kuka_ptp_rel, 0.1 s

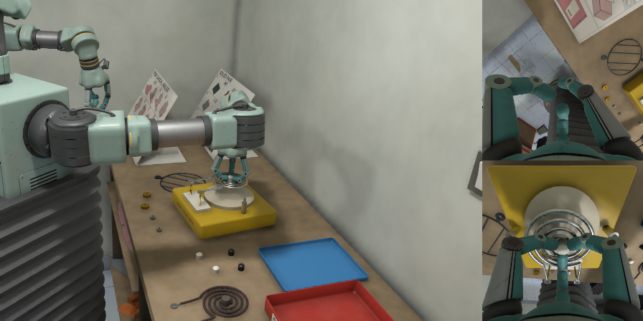R joints 93 45 -99 86 -118 99 -17, 553 -299 118, 0 0 -100, -89 -46 0, 15, tips 0 -16 132, 14 8 132, -13 7 132. L joints 105 44 -95 107 -123 102 -14, 536 216 239, 26 0 -97, 68 -71 18, 10, tips 0 -1 147, 16 -9 108, -17 -9 108. Torso joints 357. Base. Camera -585 -945 756, 81 44 -40, 50 -86 8

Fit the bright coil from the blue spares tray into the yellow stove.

R: PTP_REL {A1 -0.36, A2 -0.17, A3 0.04, A4 -0.15, A5 -0.08, A6 -0.32, A7 0.19}
R: GRIP(0.4)
